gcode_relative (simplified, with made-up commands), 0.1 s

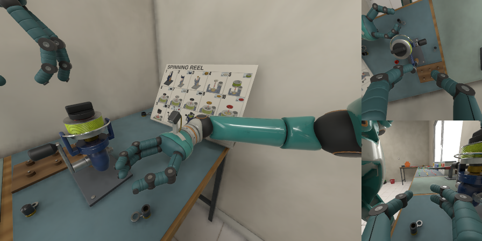R 338 -114 95, -8 100 0, 100 8 1, 34, tips 0 -27 145, 12 25 147, -12 25 146. L 497 -34 255, 0 -1 -100, 24 97 -1, 47, tips 0 27 145, 12 -25 146, -12 -48 147. Base. Head -46 26. Camera 173 -66 273, 63 -65 -43, -72 -70 0

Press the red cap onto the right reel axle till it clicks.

T1 G91 G1 X-2.6 Y6.3 Z-0.1 A0.0 B0.0 C1.3 S34.3
T2 G91 G1 X0.0 Y0.0 Z0.0 A0.0 B0.0 C0.0 S46.3
M100 (base) 4.2 -0.8 -1.1
